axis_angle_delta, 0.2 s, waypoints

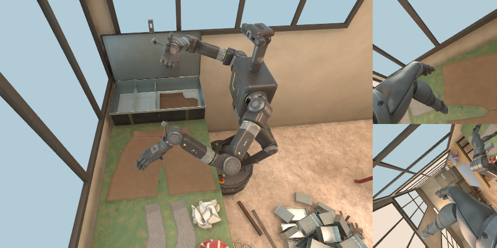R 468 138 1508, -6 60 79, 33 76 -56, 96, tips 15 -12 123, 21 106 124, 4 106 125, -13 107 122, -28 104 102. L 595 381 1032, 17 4 -98, -94 -29 -17, 96, tips 15 12 123, 21 -106 124, 4 -106 125, -13 -107 122, -28 -104 102. Base. Camera 458 898 1933, -6 -64 -77, -100 9 0

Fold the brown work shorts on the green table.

right position: 6.9 -4.5 -1.1; rotation: 0.55 0.83 -0.07 33.3; thumb: 0.0 0.0 0.0; ring: 0.0 0.0 0.0; little: 0.0 0.0 0.0
left position: 0.0 0.0 0.0
base: 0.0 0.0 0.0
